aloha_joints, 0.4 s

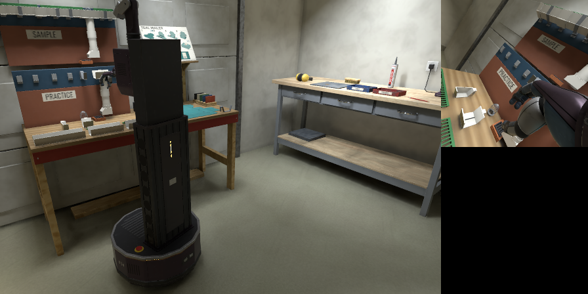R joints 92 55 -102 123 29 -50 76, 537 -109 1012, 35 15 -93, 88 29 37, 30, tips 13 18 104, 20 61 105, 5 61 105, -8 34 56, -18 33 50. Torso joints 672. Base. Camera -1166 893 1301, 57 -74 -36, -79 -61 1
[1.605, 0.964, -1.772, 2.139, 0.505, -0.866, 1.328, 0.38, 0.013, 0.018, 0.104, 0.020, 0.061, 0.105, 0.005, 0.061, 0.105, -0.008, 0.034, 0.056, -0.018, 0.033, 0.050, 0.672, 0.000, 0.000, 0.000]

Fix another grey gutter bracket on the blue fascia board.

[1.424, 1.036, -1.800, 2.174, 0.270, -0.729, 1.356, 0.38, 0.013, 0.018, 0.104, 0.020, 0.062, 0.105, 0.005, 0.061, 0.105, -0.008, 0.034, 0.056, -0.017, 0.033, 0.050, 0.670, 0.000, 0.000, 0.000]
